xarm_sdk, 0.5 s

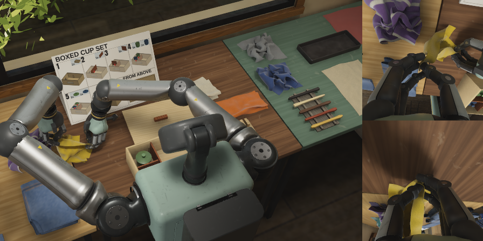R 574 173 30, -10 31 -95, -95 -30 1, 0, tips 0 -9 145, 23 -4 145, 0 8 148, -23 1 145. L 561 308 151, 0 2 -100, 6 -100 -2, 0, tips 0 4 145, 23 -4 146, 0 -13 147, -23 3 145. Base. Camera -522 378 1554, 55 -30 -78, -42 -91 5
right.set_servo_cartesian([573.9, 173.3, 29.5, 179.7, 19.0, -72.5])
right.set_gripper_position(0)
right.move_thumb(0.0, -8.6, 145.4)
right.move_index(23.0, -4.1, 144.9)
right.move_middle(0.0, 7.9, 148.4)
right.move_ring(-23.0, 1.1, 144.6)
left.set_servo_cartesian([560.6, 307.7, 151.2, -178.9, -0.1, 3.3])
left.set_gripper_position(0)
left.move_thumb(0.0, 3.8, 144.7)
left.move_index(23.0, -3.9, 145.5)
left.move_middle(0.0, -12.8, 147.0)
left.move_ring(-23.0, 3.5, 145.0)
base.move(0.0, 0.0, 0.0)

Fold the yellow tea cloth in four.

right.set_servo_cartesian([576.9, 167.7, 55.6, 179.7, 19.0, -72.5])
right.move_thumb(0.0, 0.6, 141.0)
right.move_index(23.0, -3.8, 145.3)
right.move_middle(0.0, -1.2, 145.0)
right.move_ring(-23.0, 0.8, 144.5)
left.move_thumb(0.0, -2.6, 141.6)
left.move_index(23.0, -3.4, 145.4)
left.move_middle(0.0, -6.4, 144.9)
left.move_ring(-23.0, 3.7, 144.9)
base.move(0.0, 0.2, 0.0)
